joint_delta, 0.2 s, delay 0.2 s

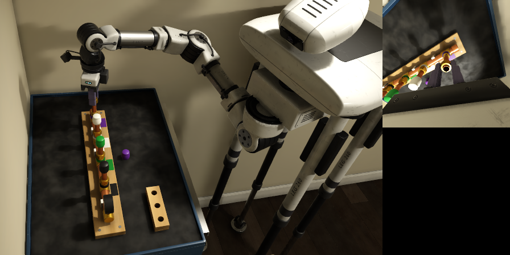R joints 89 108 -78 86 -72 102 -144, 628 -369 129, 0 0 -100, -58 -82 0, 23. Torso joints 627. Base. Camera 974 502 923, -49 -54 -69, -82 55 15

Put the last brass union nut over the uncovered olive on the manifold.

R510469477535474469512477
